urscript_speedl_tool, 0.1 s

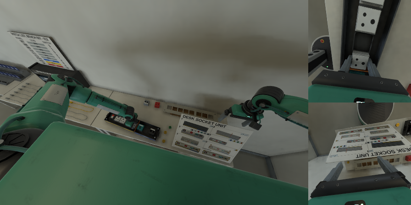R 418 513 230, 0 100 -1, -97 0 24, 110. L -173 823 342, 0 100 0, 36 0 93, 47. Base. Head 14 55. Camera 856, 0 82 57, 100 0 0

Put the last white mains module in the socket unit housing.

speedl(in_tool([0.000, 0.000, 0.000, 0.00, 0.00, 0.00]), a=5) # right
rq_move(0) # right
speedl(in_tool([0.000, 0.000, 0.000, -0.01, -0.04, -0.04]), a=5) # left
rq_move(121) # left
set_base([0.000, 0.000, 0.00])
set_head([0.00, 0.00])
